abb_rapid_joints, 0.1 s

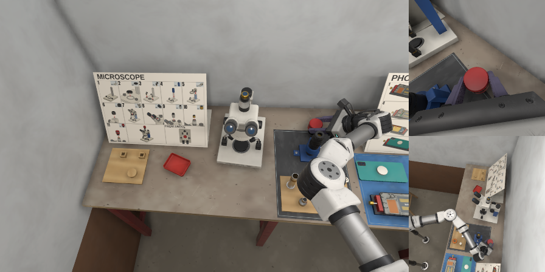R joints -16 87 106 80 136 93 -116, 892 -111 45, 53 53 -66, 71 -70 1, 48. Torso joints 606. Base. Camera 391 339 924, 53 -1 -85, -16 -98 -8
MoveAbsJ [-16.1,86.7,106.3,80.2,135.7,93.0,-116.2], vmax, fine, tool0;
g_MoveTo 48.4;
Set_torso [606.2];
Set_base [0.0,0.0,0.0];

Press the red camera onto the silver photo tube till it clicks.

g_MoveTo 38.2;
Set_base [0.0,0.1,0.0];
